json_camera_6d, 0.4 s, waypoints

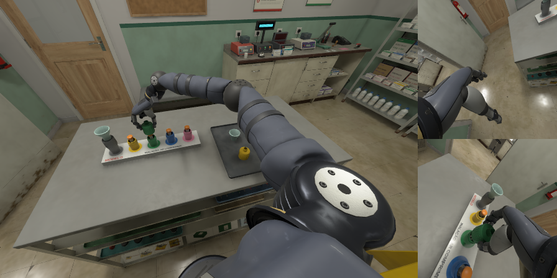R -284 -60 673, 0 71 70, -99 10 -11, 42, tips 15 15 124, 24 72 126, 6 73 126, -10 43 56, -22 42 51. L -578 331 70, 0 71 70, 65 53 -54, 96, tips 15 12 123, 21 -106 124, 4 -106 125, -13 -107 122, -28 -104 102. Base. Head -41 45. Camera 580, 0 -71 -70
{"right": {"position": [-0.284, -0.060, 0.673], "rotation": [0.150, 0.695, -0.703, -0.989, 0.103, -0.109], "gripper": 0.042, "thumb": [0.015, 0.015, 0.124], "index": [0.024, 0.072, 0.126], "middle": [0.006, 0.073, 0.126], "ring": [-0.010, 0.043, 0.056], "little": [-0.022, 0.042, 0.051]}, "left": {"position": [-0.578, 0.331, 0.070], "rotation": [0.760, -0.458, 0.462, 0.650, 0.534, -0.540], "gripper": 0.096, "thumb": [0.015, 0.012, 0.123], "index": [0.021, -0.106, 0.124], "middle": [0.004, -0.106, 0.125], "ring": [-0.013, -0.107, 0.122], "little": [-0.028, -0.104, 0.102]}, "base": [0.000, 0.000, 0.000], "head": [-0.708, 0.781]}

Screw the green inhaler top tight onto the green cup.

{"right": {"position": [-0.285, -0.060, 0.673], "rotation": [0.148, 0.696, -0.702, -0.989, 0.102, -0.108], "gripper": 0.027, "thumb": [0.016, 0.027, 0.123], "index": [0.023, 0.066, 0.125], "middle": [0.006, 0.067, 0.124], "ring": [-0.010, 0.043, 0.056], "little": [-0.021, 0.042, 0.051]}, "left": {"position": [-0.579, 0.331, 0.070], "rotation": [0.760, -0.458, 0.462, 0.650, 0.534, -0.540], "gripper": 0.096, "thumb": [0.015, 0.012, 0.123], "index": [0.021, -0.106, 0.124], "middle": [0.004, -0.106, 0.125], "ring": [-0.013, -0.107, 0.122], "little": [-0.028, -0.104, 0.102]}, "base": [0.000, 0.000, 0.000], "head": [-0.708, 0.781]}
